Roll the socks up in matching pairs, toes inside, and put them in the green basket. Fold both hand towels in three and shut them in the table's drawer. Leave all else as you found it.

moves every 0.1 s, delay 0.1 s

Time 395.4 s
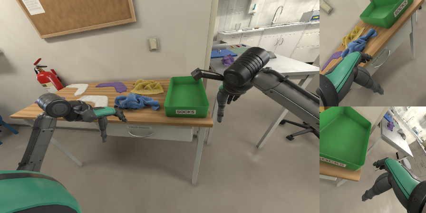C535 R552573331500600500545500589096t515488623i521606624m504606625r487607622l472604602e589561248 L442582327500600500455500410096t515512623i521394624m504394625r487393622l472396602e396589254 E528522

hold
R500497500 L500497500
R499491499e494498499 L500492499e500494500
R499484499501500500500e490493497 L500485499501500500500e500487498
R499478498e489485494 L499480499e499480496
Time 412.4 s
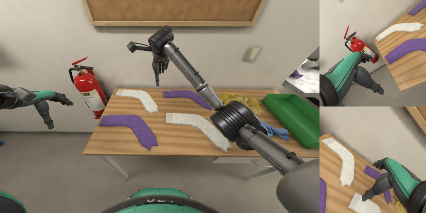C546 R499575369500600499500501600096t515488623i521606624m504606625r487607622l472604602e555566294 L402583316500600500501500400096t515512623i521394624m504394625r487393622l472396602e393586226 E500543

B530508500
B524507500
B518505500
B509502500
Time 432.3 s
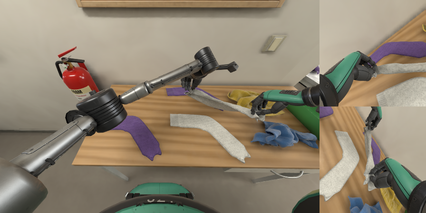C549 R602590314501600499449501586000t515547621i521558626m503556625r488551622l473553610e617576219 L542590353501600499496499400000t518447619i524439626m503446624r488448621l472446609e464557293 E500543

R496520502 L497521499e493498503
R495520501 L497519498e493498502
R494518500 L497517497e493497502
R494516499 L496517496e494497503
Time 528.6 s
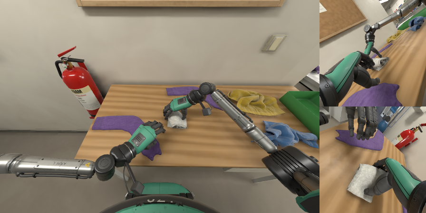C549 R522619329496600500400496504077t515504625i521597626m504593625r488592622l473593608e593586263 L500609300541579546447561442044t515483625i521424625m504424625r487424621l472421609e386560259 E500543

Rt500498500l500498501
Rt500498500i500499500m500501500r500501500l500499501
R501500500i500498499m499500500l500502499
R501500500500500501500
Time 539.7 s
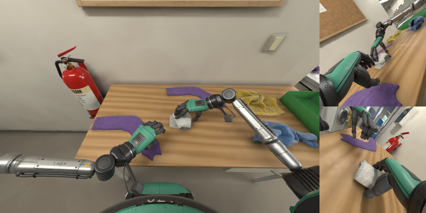C549 R535618328473596502404473507086t515496624i520595627m504598625r488599622l472598606e601587251 L500609300541579546447561442044t515483625i521424625m504424625r487424621l472421609e386560259 E500543

Rt500499500i501502499m500499500r500501500l500501500
Rt500498500r500502500
Rt500498499i500498499m500499500r500500499l500501500
R500500499500500501500i500501500r500497500l500499500
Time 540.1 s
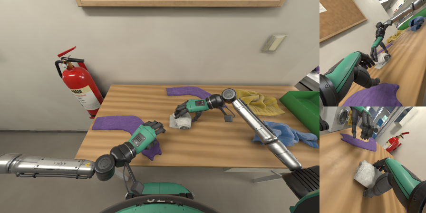C549 R535618328473596502404473507086t515498625i521599626m504597625r488598622l472597606e601587251 L500609300541579546447561442044t515483625i521424625m504424625r487424621l472421609e386560259 E500543

R499500500500500502500t500506501i500499500m500498500r500496500l500497501
R499500500500500503500t500511501i500495501m500496500r500496500l500497501
R498501500500500504500t500512501m500496500r500497500l500498501
R498502500500500504500t500510500i500496500m500496500r500498500
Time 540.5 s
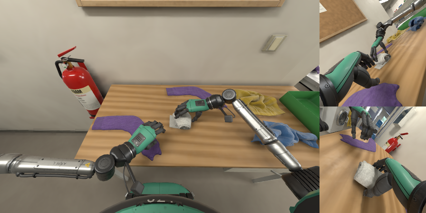C549 R535618328470596502405470507079t515502625i521596626m504595625r488594621l472594607e601588251 L500609300541579546447561442044t515483625i521424625m504424625r487424621l472421609e386560259 E500543

R498502500500500504500t500509500i500495500m500496500r500497500l500497501
R499502500500500504500t500508500i500494500m500495500r500496500l500496502
R499502500501500504500t500507499i500494500m500494500r500494500l500495501
R499502500501500504500t500507499i500494500m500494500r500494500l501495501
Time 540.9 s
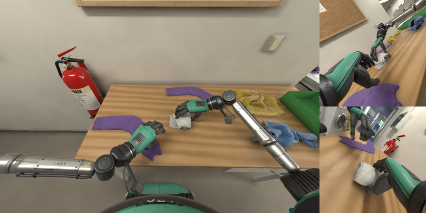C549 R534618328465594502407465507061t515514625i521590626m504590625r488590621l472591608e600589250 L500609300541579546447561442044t515483625i521424625m504424625r487424621l472421609e386560259 E500543

R498502500500500504500t500507498i500494499m500493499r500493500l500494500
R498501500500500504500t500506499i500494499m500493500r500493500l500494500
R499501500500500504500t500505499i500494499m500494500r500493500l500494500
R499501500500499504500t500502500m500494500r500493500l500494500
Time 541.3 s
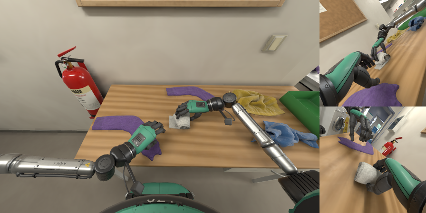C549 R533619328460591503409459507045t515522623i521582626m504581625r488582621l472583609e599590249 L500609300541579546447561442044t515483625i521424625m504424625r487424621l472421609e386560259 E500543

R499501500500499504500i500497500r500495500l500495500
R499500500501500503500t500499500m500498500
R499501500500501503500t500495501r500501500l500501500
R499501500500500504500i500497500l500501500
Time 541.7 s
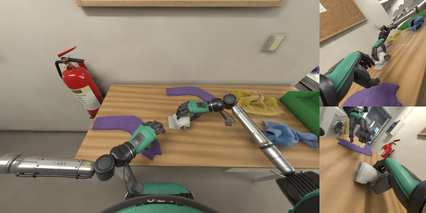C549 R533619328455589503411454506039t515523623i521578625m504576625r488575621l472577609e598591249 L500609300541579546447561442044t515483625i521424625m504424625r487424621l472421609e386560259 E500543

R499502500500500504500t500498501i500498500m500499500r500499500l500498500
R499503500500500504500i500499500m501500500r500496500l500496500
R499504500500500504500t500504500i500498500m500499500l500496500
R499504500500500504500t500509499i500495500m500497500r500497500
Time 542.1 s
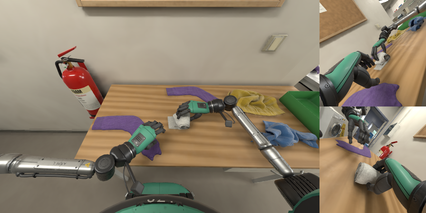C549 R532618328450586504414449506039t516522624i521576625m504576625r488574621l472575609e597592248 L500609300541579546447561442044t515483625i521424625m504424625r487424621l472421609e386560259 E500543

R498503499500500504500t500510498i500493499m500496499r500498500l500498500
R498502499501500504500t500509498i500493499m500496499r500497500l500498500e499500499
R499501500501500504500t500507499i500494499m500496500r500496500l500497500
R500500500500500504500l500497500
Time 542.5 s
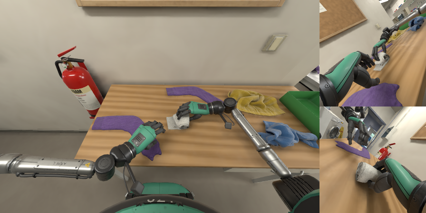C549 R532619328445583504417445506025t516532622i521571625m504572624r488570621l472572609e596593247 L500609300541579546447561442044t515483625i521424625m504424625r487424621l472421609e386560259 E500543

R500501500500500504500t500505499i500495499m500496500r500497500l500497500
R500500500500500504500t500505499r500497500l500497500
R501500500500500503500i500495499m500497499r500497500l500497500
Rt500505499m500497500
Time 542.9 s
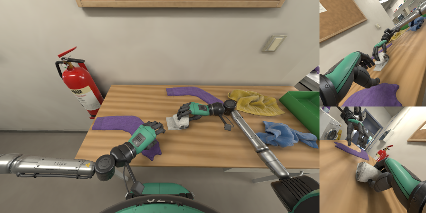C549 R532620328440580504420440506019t516534622i521568625m504568625r488567622l472569609e595594247 L500609300541579546447561442044t515483625i521424625m504424625r487424621l472421609e386560259 E500543

R500500500r500498500
Rt500506499i500495500l501499500
Ri500494499m500497499r500498500l501498500
Rt500506498r500498500
Rt500507498i499493498m500496499r500497500l500498500
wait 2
Ri500494499
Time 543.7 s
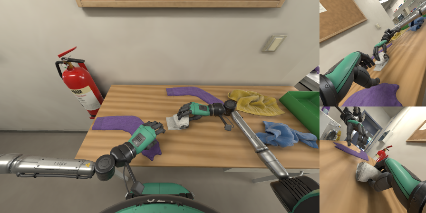C549 R532620328439579504421439506016t516535623i521567625m504566625r487563622l473564609e595594247 L500609300541579546447561442044t515483625i521424625m504424625r487424621l472421609e386560259 E500543

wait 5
R500492500 L497496508498498501500
R500483500500501498500 L493493518496496503500
R501475500500502496500 L489489527494494505500e499483509
R502471500500503496500t500508498i500494499 L486486532493493506500e499478511
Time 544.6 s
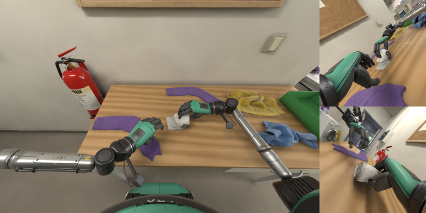C549 R532615328441580505420441507016t516535623i521566625m504565625r488563622l473564609e596593247 L498607305537582544447557437044t515483625i521424625m504424625r487424621l472421609e386558260 E500543

R504468500500507496500l500499500 L483485533493493505500e498477508
R506468500499511496500m500497499r500498499 L481485532493493505500
R512468501498514496500i500493498m500496499 L480484531493493505500
R516468502498516497500t501509497l500499500 L479484531493493504500
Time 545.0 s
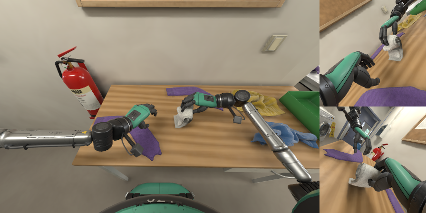C549 R534602328447584511417446517016t515535623i521566625m504565625r487562622l473563609e602589244 L490601319526589538450546426044t515483625i521424625m504424625r487424621l472421609e385548263 E500543

R520470503499516497500 L478485530493493504500
R523472503499516496500 L478485529494493504500
R526475504499516496500 L478487526494493504500
R527480504498516496500 L478489522493493504500
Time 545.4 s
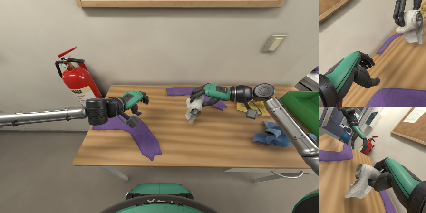C549 R544590330456588521421452538015t515535623i521566625m504564625r487562622l472562609e610583239 L480595331517593531456536418044t515483625i521424625m504424625r487424621l472421609e384541264 E500543

R526486504498516497500 L479492518494494503500
R526490504498516497500 L481495515495495503500e498489499
R526493504497516498500 L482497513496496502500e499491499
R527494504497516498500 L482497512497496501500
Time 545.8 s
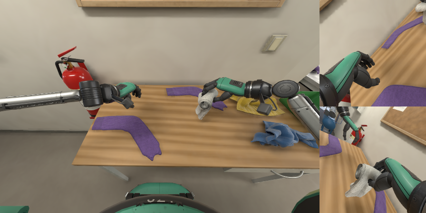C549 R556584332467590527431457558015t515535623i521565625m504564625r487562622l472562609e616577233 L471592338511596524462526411044t515483625i521424625m504424625r487424621l472421609e383536264 E500543

R529494504497516498500 L482497511497496501500
R530494504497516498500 L482497511497496502500
R531495505497516499500 L483498510497496502500
R532496505497516499500 L483498510497496501500
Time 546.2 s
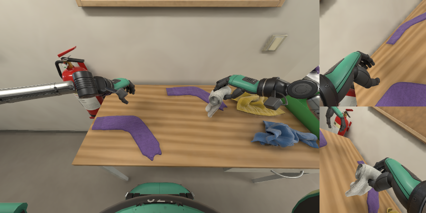C549 R569582334476592530446462575015t515535623i521565625m504564625r487562622l472562609e619573228 L464591343508598520467521408044t515483625i521424625m504424625r487424621l472421609e383534263 E500543

R534497505497516498500 L483498509497497501500
R535497506497516498500 L484498508497497501500
R536497506497516498500 L484498507497496501500
R536497506497517498500 L485498507497496501500
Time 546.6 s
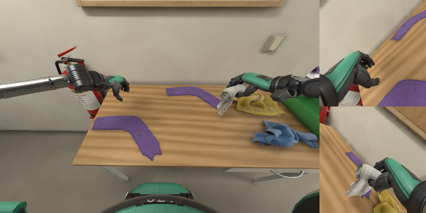C549 R584581337484594530465466587015t515535623i521565625m504564625r487562622l472562609e620571225 L456590347506599516471517406044t515483625i521424625m504424625r487424621l472421609e382533261 E500543

R538497506497517498500 L485498506497496501500
R539498506497516498500 L486499505497497501500
R537498506497515498500 L488499503497497501500
R533499506498513498500 L489499502498497501500
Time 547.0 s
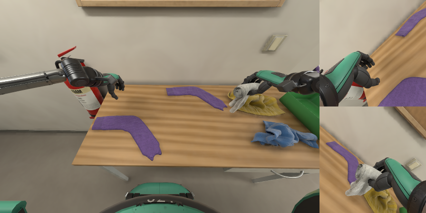C549 R601580339494596528487471595015t515535623i521565625m504564625r487562622l472562609e621570225 L450590349504599511476512404044t515483625i521424625m504424625r487424621l472421609e382532261 E500543

R526499505498510498500 L491500501498497501500
R519499503499507499500 L494500501e501496501
R510499501499504499500
R503500500
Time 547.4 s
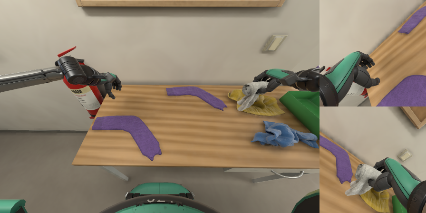C549 R611580341499596526499474596015t515535623i521565625m504564625r487562622l472562609e622568226 L447590349502600509479509403044t515483625i521424625m504424625r487424621l472421609e382531260 E500543

L500500499
hold
hold
hold
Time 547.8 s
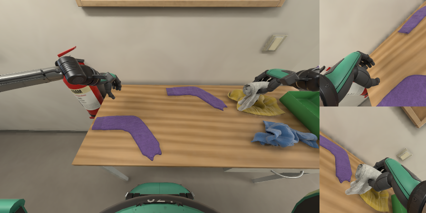C549 R612580341500597526499474597015t515535623i521565625m504564625r487562622l472562609e622567226 L447590349502600509479509403044t515483625i521424625m504424625r487424621l472421609e381531260 E500543

hold
B499499500
B499494500
B500487500
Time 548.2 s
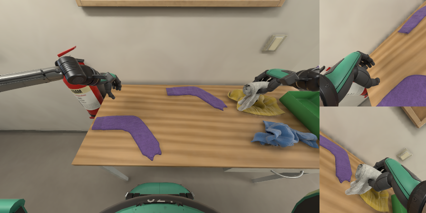C549 R612580341500597526499474597015t515535623i521565625m504564625r487562622l472562609e623567226 L447590349502600509479509403044t515483625i521424625m504424625r487424621l472421609e382531260 E500543

B500480500
B499473500
B499466500
B499460500
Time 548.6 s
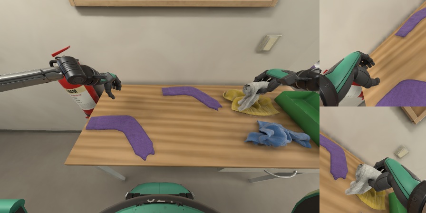C549 R612580341500597526499474597015t515535623i521565625m504564625r487562622l472562609e621567226 L447590349503600509479509403044t515483625i521424625m504424625r487424621l472421609e380531260 E500543

B499456500
B499451500
B499447500
B499444500
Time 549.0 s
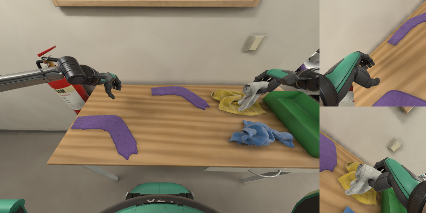C549 R612580341500597526499474597015t515535623i521565625m504564625r487562622l472562609e620567226 L447590349503600509479509403044t515483625i521424625m504424625r487424621l472421609e379531260 E500543

B499443499
B498442499
B498441500
B499441500
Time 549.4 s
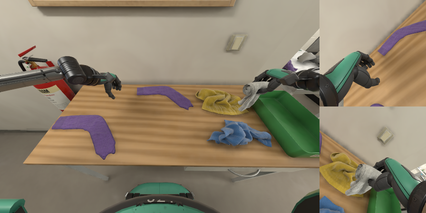C549 R612580341500597526499474597015t515535623i521565625m504564625r487562622l472562609e619567226 L447590349502600509479509403044t515483625i521424625m504424625r487424621l472421609e378531260 E500543

B499443500
B499446500
B499449500
B499453500
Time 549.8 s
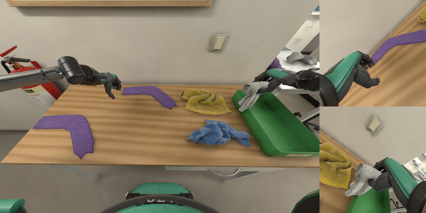C549 R611580341500597526499474597015t515535623i521565625m504564625r487562622l472562609e619567226 L447590349502600509479509403044t515483625i521424625m504424625r487424621l472421609e378531260 E500543

B499457500
B499463500
B499469500
B499476500
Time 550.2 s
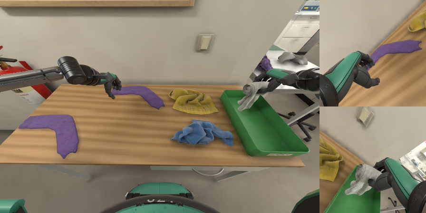C549 R611580341500597526499474597015t515535623i521565625m504564625r487562622l472562609e620567226 L447590349502600509479509403044t515483625i521424625m504424625r487424621l472421609e379531260 E500543

B499483500
B500490500
hold
hold
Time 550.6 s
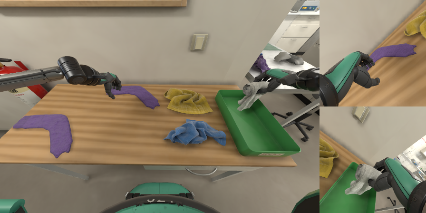C549 R611580341500597526499474597015t515535623i521565625m504564625r487562622l472562609e622567226 L447590349502600509479509403044t515483625i521424625m504424625r487424621l472421609e381531260 E500543

R499499500500501500500
hold
hold
hold
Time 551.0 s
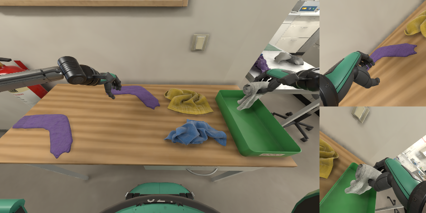C549 R612580341500597526500474597015t515535623i521565625m504564625r487562622l472562609e623567226 L447590349502600509479509403044t515483625i521424625m504424625r487424621l472421609e382531260 E500543

hold
R499499500
R499499500
hold
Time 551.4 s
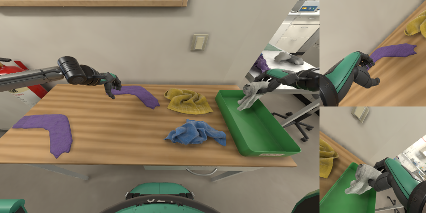C549 R612580341500597526500474597015t515535623i521565625m504564625r487562622l472562609e622567226 L447590349502600509479509403044t515483625i521424625m504424625r487424621l472421609e382531260 E500543

hold
hold
hold
R501502506502500500500
R502506513504500500500
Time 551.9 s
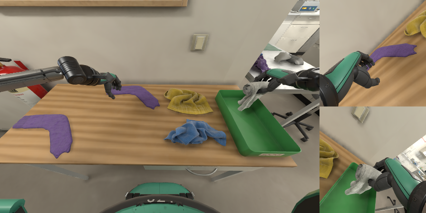C549 R612580341500596526500474596015t515535623i521565625m504564625r487562622l472562609e622567226 L447590349502600509479509403044t515483625i521424625m504424625r487424621l472421609e381531260 E500543

R502510518506500500500
R502512520508500500500
R503514518509500500500
R502516514509500500500
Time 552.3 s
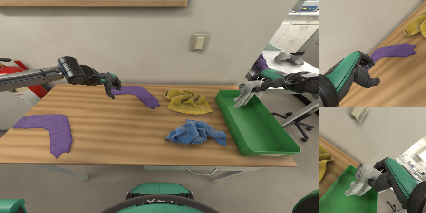C549 R613584350500594535500465594015t515535623i521565625m504564625r487562622l472562609e621569229 L447590349502600509479509403044t515483625i521424625m504424625r487424621l472421609e381531260 E500543

R501516510508500500500
R501517507508501500500
R501518503507501500500
R501519500506500500500
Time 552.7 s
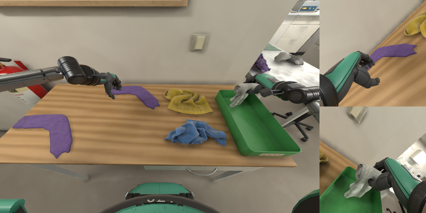C549 R613591354500589546500454589015t515535623i521565625m504564625r487562622l472562609e618575228 L447590349502600509479509403044t515483625i521424625m504424625r487424621l472421609e381531260 E500543

R500519496
R500520493
R500516489
R500512486
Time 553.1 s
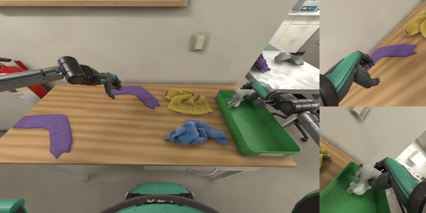C549 R613600352500587550500450587015t515535623i521565625m504564625r487562622l472562609e615579225 L447590349502600509479509403044t515483625i521424625m504424625r487424621l472421609e381531260 E500543

R500509482
R500508479
R499508479
R499509480499500500500
